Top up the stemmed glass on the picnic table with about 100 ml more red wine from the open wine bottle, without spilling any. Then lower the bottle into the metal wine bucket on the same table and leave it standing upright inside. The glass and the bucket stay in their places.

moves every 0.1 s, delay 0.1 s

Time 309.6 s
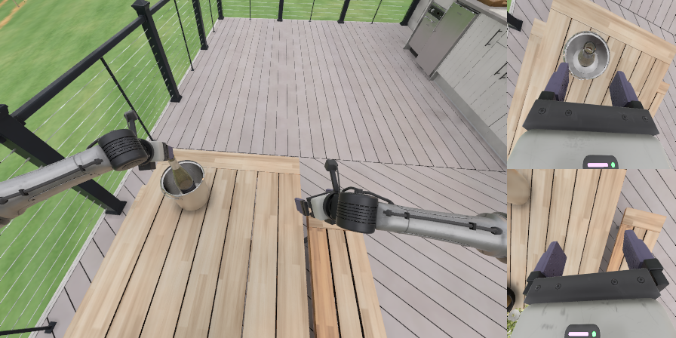C554 R544631315483582555596500528094e626577259 L422617349492579561599501512068e365577266 E504554

hold
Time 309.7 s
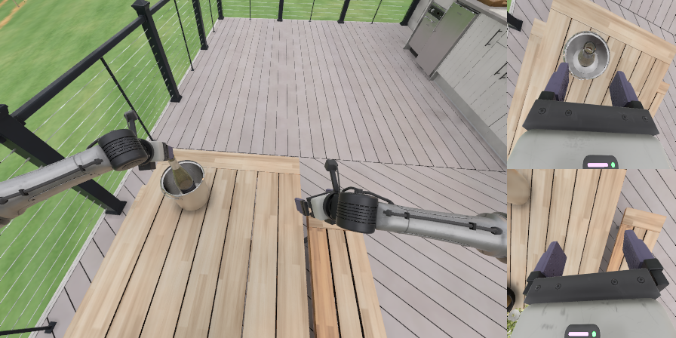C554 R544631315483582555596500528094e626577259 L422617349492579561599501512068e365577266 E504554

done
